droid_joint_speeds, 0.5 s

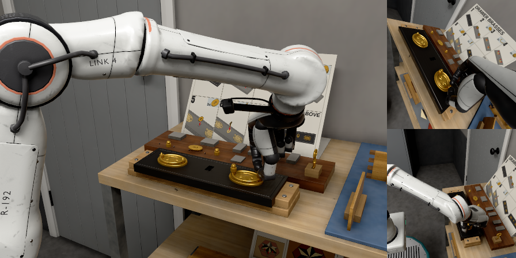R joints 36 8 97 17 77 -103, 563 -202 60, 0 1 -100, 85 53 0, 0, tips 22 51 155, 27 79 157, 10 63 101, -14 58 91, -31 57 82. Torso joints 308. Base. Camera -158 -458 471, 80 47 -37, 50 -87 -3

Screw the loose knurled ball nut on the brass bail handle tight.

[0.00, 0.00, 0.00, 0.00, 0.00, 0.00, 0.96, -0.004, -0.019, 0.005, 0.002, 0.019, 0.005, 0.000, 0.000, 0.000, 0.000, 0.000, 0.000, 0.000, 0.000, 0.000, 0.000, 0.000, 0.000, 0.000]
